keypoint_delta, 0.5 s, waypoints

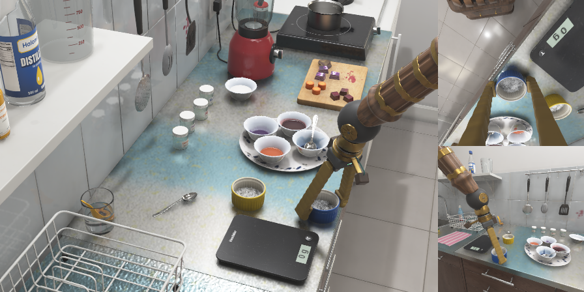R 287 1061 1249, -12 96 25, -90 1 -44, 94. Camera 1951, 1 58 82, 100 -2 0

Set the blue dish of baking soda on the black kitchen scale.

R495473495483500492517499508
